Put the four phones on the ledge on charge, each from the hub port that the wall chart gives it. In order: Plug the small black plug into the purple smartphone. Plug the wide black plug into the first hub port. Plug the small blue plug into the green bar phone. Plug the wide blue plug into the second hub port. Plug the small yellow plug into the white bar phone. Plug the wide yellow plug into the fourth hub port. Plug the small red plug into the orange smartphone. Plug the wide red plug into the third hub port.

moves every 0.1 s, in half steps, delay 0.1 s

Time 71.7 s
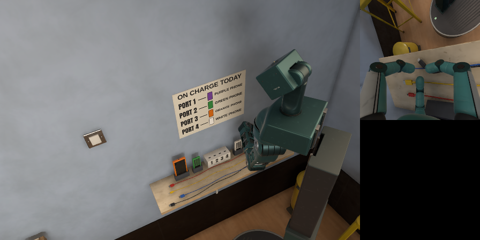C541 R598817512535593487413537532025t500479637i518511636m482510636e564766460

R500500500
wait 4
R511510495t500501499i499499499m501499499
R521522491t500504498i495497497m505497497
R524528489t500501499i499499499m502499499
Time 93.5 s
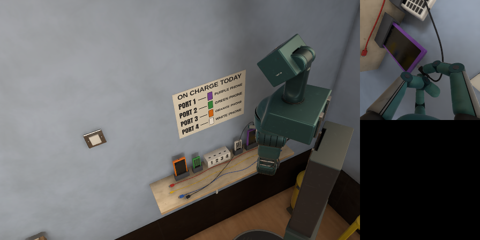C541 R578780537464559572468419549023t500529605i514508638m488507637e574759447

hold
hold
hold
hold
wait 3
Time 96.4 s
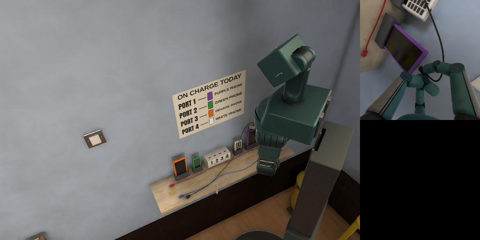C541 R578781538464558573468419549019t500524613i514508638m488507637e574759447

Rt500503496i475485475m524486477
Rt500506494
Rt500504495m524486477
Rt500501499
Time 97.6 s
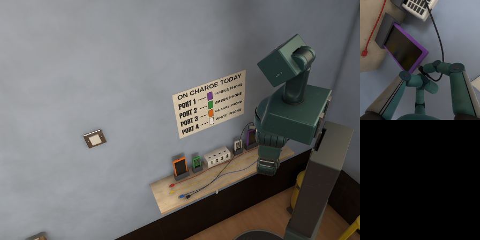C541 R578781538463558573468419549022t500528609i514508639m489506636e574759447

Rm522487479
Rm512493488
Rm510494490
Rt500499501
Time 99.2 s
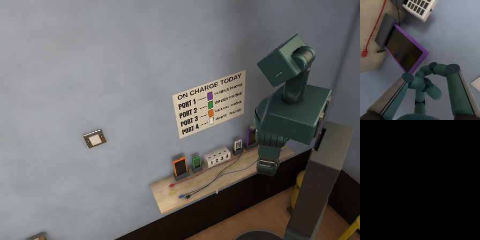C541 R578781537464559572468419549011t500531602i507504636m502499624e574759447

R535444470514502496500t500453531i510506499m479512510
R549426476523504492500t500469514i509505499m486508501
R557414477528504489500t500483505i507504500
R555412478531506489500
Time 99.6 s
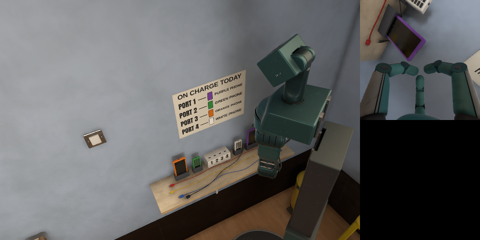C541 R584773533466554577466417544015t500488634i515509637m485509637e575760443

R539418479534512497500
R514430481533516507500
R476462485522518524500
R442494488509518539500
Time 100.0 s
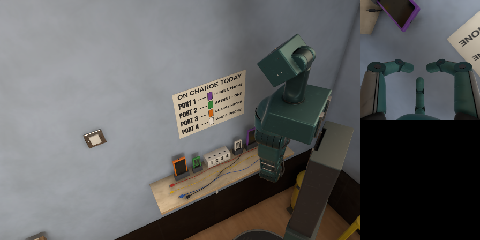C541 R594753528475534591466409525030t500477637i520512637m480512636e576761438

R423518488497516547500
R417530487489512550500
R414538485482510550500
R414542482478508547500
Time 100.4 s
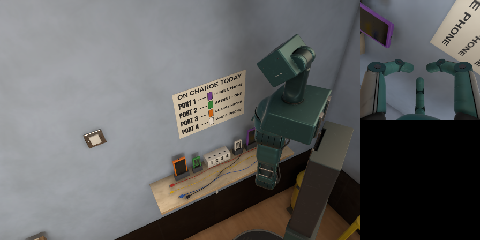C541 R579754525477526594499404526030t500477637i520512637m480512636e569763430

R414542477473506544500
R413544476471506543500
R410544472468506540500
R411544470465506537500
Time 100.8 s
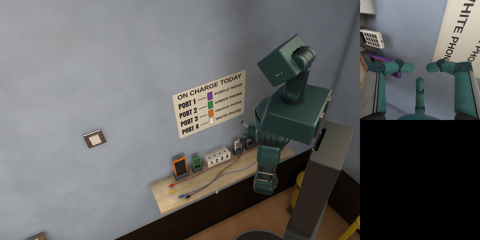C541 R561763521473535590531415542030t500477637i520512637m480512636e565764423

R412544464461504535500
R413544461460504533500
R412544457458504530500
R413542454455504527500
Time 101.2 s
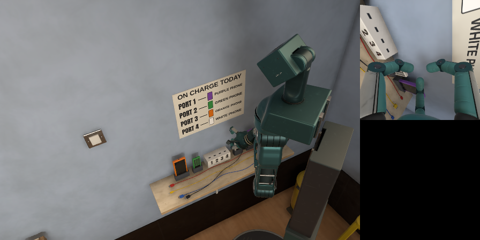C541 R542773513466550580553440560030t500477637i520512637m480512636e564764419

R414542449453504523500
R415540446451502520500
R418538444452502517500
R420536443449504514500
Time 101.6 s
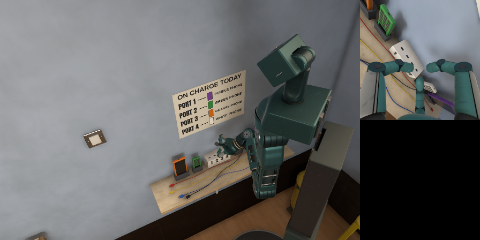C541 R525781503460566564562469572030t500477637i520512637m480512636e564764419

R419534438449504509500
R421534434449506507500
R425534432448506505500
R426532431449506502500
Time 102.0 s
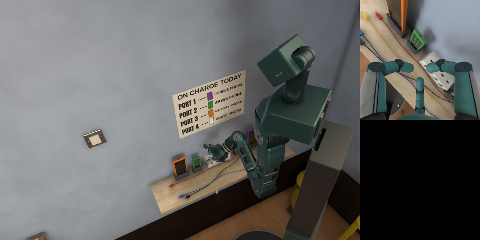C541 R508789490455581538566501575030t500477637i520512637m480512636e564764421

R428532430450506499500
R429534427449508495500
R431540428450508492500
R434542431454508492500
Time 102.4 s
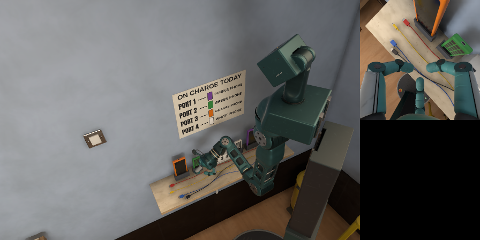C541 R491798471458591504571530564030t500477637i520512637m480512636e562763425

R442546440464508492500
R451548451472506494500
R464548466483504496500
R472546480492502498500
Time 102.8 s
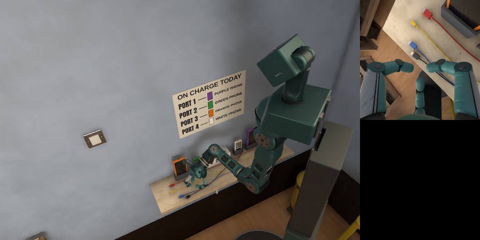C541 R479808457464591481577541550030t500477637i520512637m480512636e558763428

R482538488
R490530495
R494516499
hold
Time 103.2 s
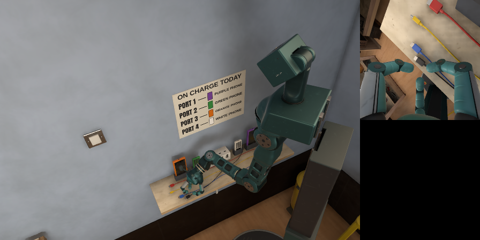C541 R475816454465591477577542547030t500477637i520512637m480512636e555763429

hold
hold
hold
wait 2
R504512495500502500500t500502499i498499499m501499499
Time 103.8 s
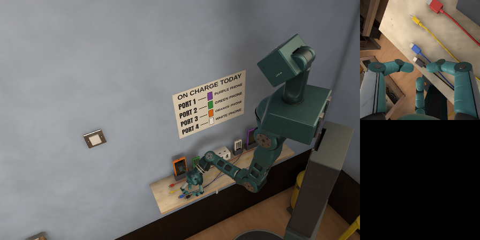C541 R474817454464591478577542548030t500477637i520512637m480512636e555763429

R506524491t500505498i494497497m505497497
R505530490500502500500t500502499i498499499m502499499
R502530492t500504498i495497497m505497497
R500524493t500499501i501501502m499501502
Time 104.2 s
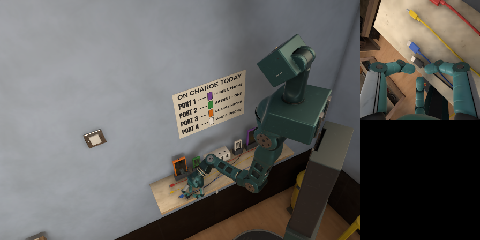C541 R475821452464591478578542546023t500480635i517510635m482510635e556763428

R497516495i502501502
hold
R498502501
R498502504
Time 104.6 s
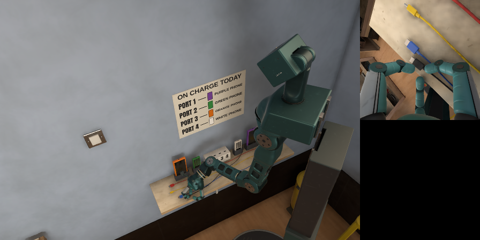C541 R475824451464591478578542546024t500479636i517510636m482511636e556763428

R495502508i502501501
R490502511
R488502510
R488502503i502501501
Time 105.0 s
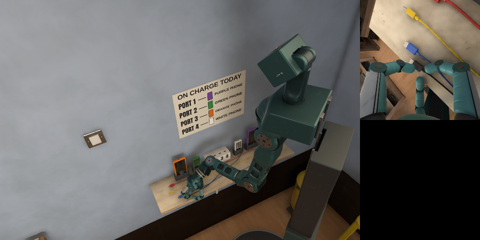C541 R474824452464591478578542546025t500479636i518510636m481511636e555763429

R489502498
R491502494i502501501
R492502491
hold
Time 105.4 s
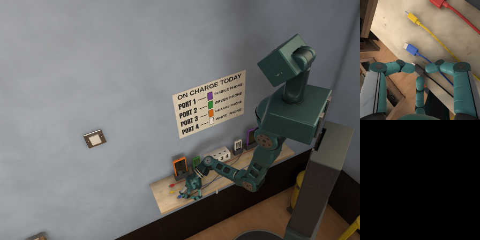C541 R472824452464591478578542546026t500479636i519511636m482511636e554762430

R498502497500500500500
hold
Ri501500501
hold
R497502499
R496502498i500500501
hold
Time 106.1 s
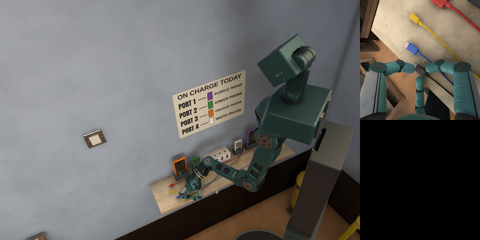C541 R471824452464591479578542546026t500479636i519511636m481511636e554762430

hold
R499502498500502500500m500500501
hold
Ri500500501
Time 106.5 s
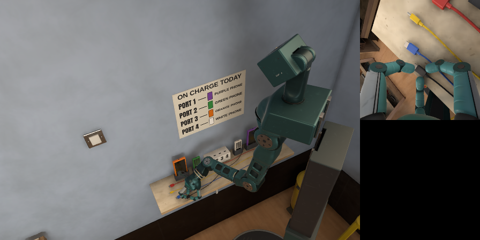C541 R471824452464591479578542546026t500479636i519511637m481511636e554762430

Rt500502500i497499500m503498500
Rt500505500i495497500m505497500
R499504498
Rt500504500i495497500m505497500
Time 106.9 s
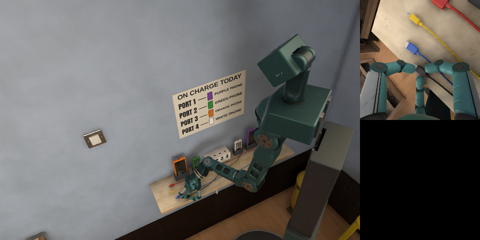C541 R471824451464591479578542546021t500481636i517510637m484509637e554762429

Rt500503501i500500499m500500499
Rt500504500i500500499m500500499
Rt500504500
Rt500505500
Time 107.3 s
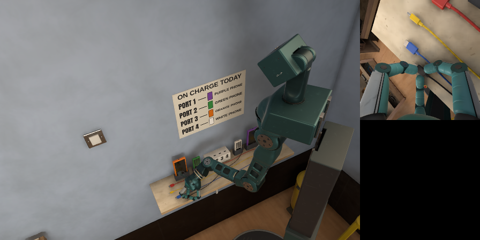C541 R471824451464591479578542546016t500486637i516509636m485509637e554762429

R502502499t500504500
Rt500504500
Rt500504500
Rt500504500
